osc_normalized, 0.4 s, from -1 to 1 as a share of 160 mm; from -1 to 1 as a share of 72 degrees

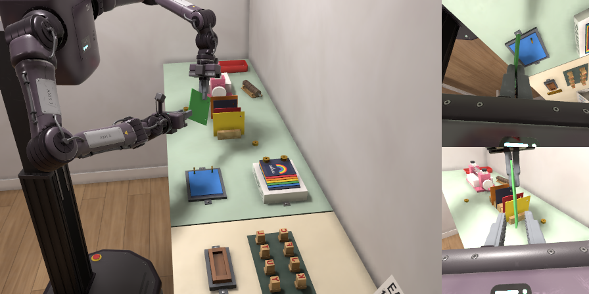R 410 68 244, 41 89 -18, 91 -39 15, 28. L 465 197 249, -5 -46 -89, 91 -39 15, 2. Base. Camera 620 -1291 913, -5 86 -51, 100 5 -2

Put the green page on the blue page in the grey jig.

[0.078, 0.172, -0.035, 0.000, 0.000, 0.000, 0.50, 0.001, 0.005, -0.001, 0.000, 0.000, 0.000, 1.00, 0.000, 0.000, 0.000]
